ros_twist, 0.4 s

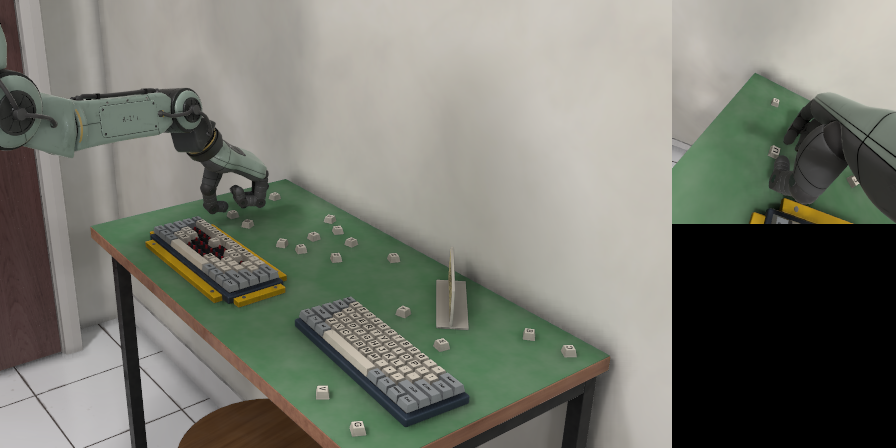R 423 449 17, -8 15 -98, 89 45 0, 10, tips 22 35 129, 23 78 131, 8 52 90, -13 48 80. Base. Camera 506 -1042 650, 6 91 -41, 100 -7 1

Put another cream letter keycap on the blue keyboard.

twist: {linear: {x: 0.000, y: 0.027, z: -0.034}, angular: {x: 0.00, y: 0.00, z: 0.04}}
gripper: {position: 0.006}
thumb: {thumb_x: 0.002, thumb_y: 0.009, thumb_z: -0.001}
index: {index_x: 0.001, index_y: -0.008, index_z: -0.002}
middle: {middle_x: 0.002, middle_y: 0.000, middle_z: -0.009}
ring: {ring_x: 0.000, ring_y: 0.000, ring_z: -0.008}
cmd_vel: {linear: {x: 0.000, y: 0.000}, angular: {z: 0.000}}
